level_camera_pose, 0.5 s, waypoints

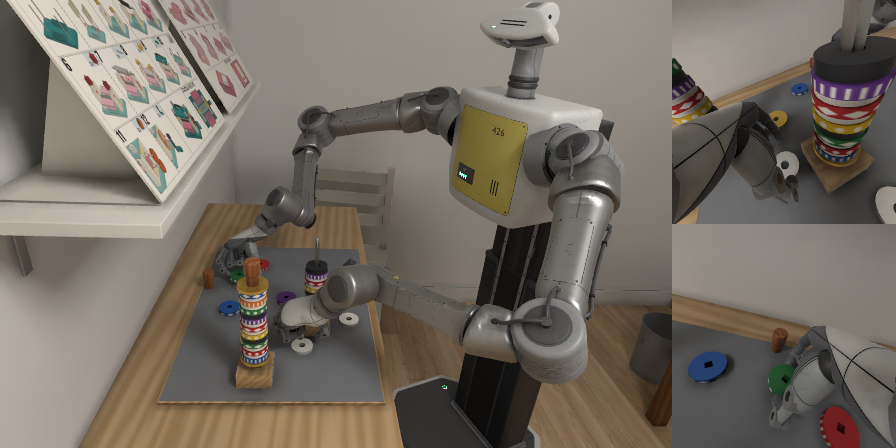R -230 677 1049, -2 94 -34, -98 4 17, 29, tips 14 19 123, 16 81 124, 7 47 72, -11 44 64. L -44 665 811, 6 94 34, 100 -4 -7, 39, tips 13 -13 128, 16 -89 129, 7 -47 80, -11 -43 71. Base. Camera 1569, 2 44 90, 100 -5 0
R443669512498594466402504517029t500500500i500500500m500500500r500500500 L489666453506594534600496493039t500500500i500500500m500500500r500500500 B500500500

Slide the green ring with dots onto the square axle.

R459650502502594465400504506015t501510498i501489497m500501496r500501497
